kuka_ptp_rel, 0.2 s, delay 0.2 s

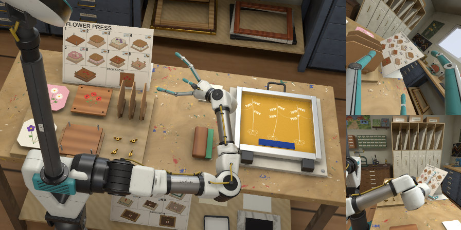R joints 30 72 -13 99 135 -48 21, 660 -324 214, 58 79 -18, 81 -55 19, 175, tips 0 -96 200, 83 48 200, -83 48 200. Torso joints 307. Base. Camera -742 -410 1695, 62 3 -78, 12 -99 6

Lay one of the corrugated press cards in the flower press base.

PTP_REL {A1 4.42, A2 -2.37, A3 -1.95, A4 -3.31, A5 0.67, A6 -7.25, A7 -3.82}
